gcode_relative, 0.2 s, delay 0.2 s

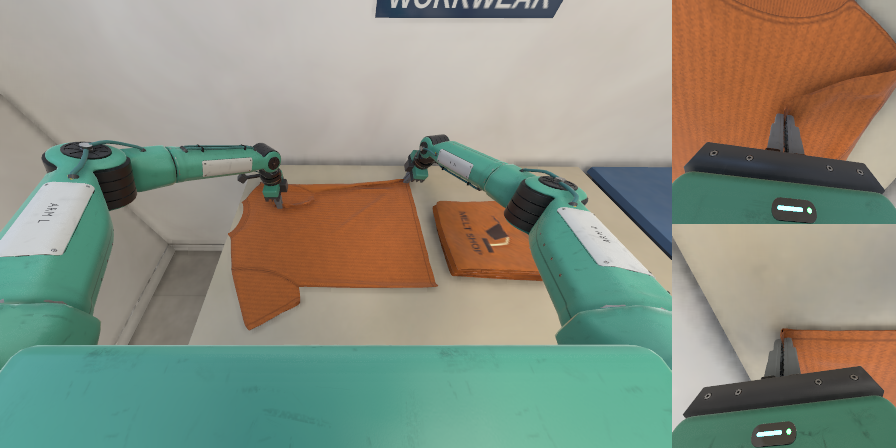R 836 -292 26, 30 14 -94, -95 0 -30, 2. L 698 212 27, 0 0 -100, 100 -1 0, 3. Base. Head 0 53. Camera 132 0 655, 60 0 -80, 0 -100 0

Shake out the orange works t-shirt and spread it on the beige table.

T1 G91 G1 X-10.8 Y0.5 Z9.8 A0.0 B-0.9 C0.0 S0.0
T2 G91 G1 X-0.8 Y-0.6 Z24.2 A0.0 B-1.8 C0.1 S0.7
